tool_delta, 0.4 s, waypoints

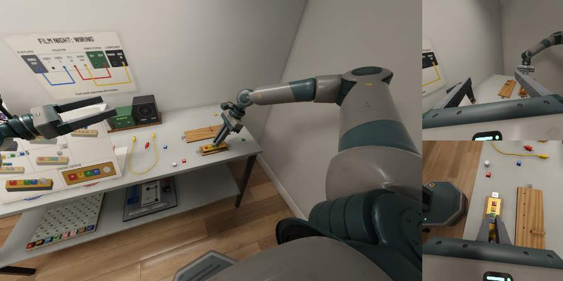R 28 503 511, -47 87 -15, -29 0 96, 14. L -367 249 433, 68 7 73, 73 -3 -68, 128. Camera 547, 0 69 72, 100 0 0

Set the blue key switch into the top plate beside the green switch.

R495500509500500500486 L500500500
